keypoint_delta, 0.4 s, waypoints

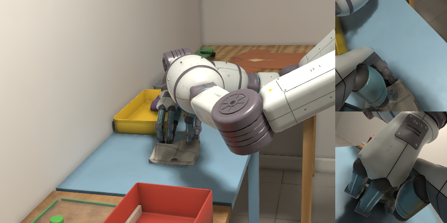R -37 615 1499, -11 91 -41, -25 -42 -87, 16, tips 21 41 152, 30 77 154, 6 78 154. L 32 613 1482, -12 90 -43, -25 -44 -86, 16, tips 21 -41 153, 30 -77 154, 6 -78 154. Base. Camera 645, -2 33 94, 100 6 0

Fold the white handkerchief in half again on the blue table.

R499497497502505508498497491t500494502i500505500m500503501 L499497496497495491502505509t501507501i500495501m500497501 B500500500
